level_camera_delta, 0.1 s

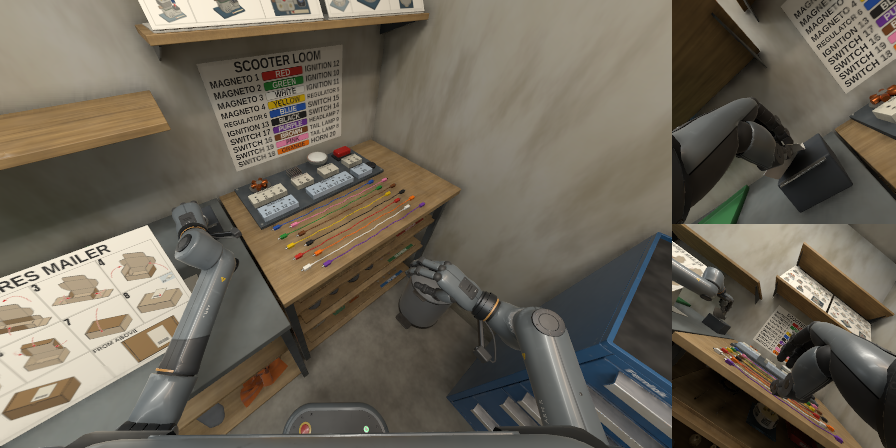R 204 511 291, -55 63 54, -45 -77 44, 30, tips 17 24 124, 26 70 125, 6 70 125, -13 40 67. L -418 487 479, -38 76 52, 45 65 -61, 0, tips 17 -41 122, 24 -53 124, 6 -53 123, -13 -41 62. Base. Head -1 47. Camera 1426, 0 73 69, 100 0 0

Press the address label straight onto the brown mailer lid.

R500500500500500500501t500500500i500500500m500500500r500500499 L499461500500499500500t501499500i500501500m500501500r500500498 B500500500 E500500
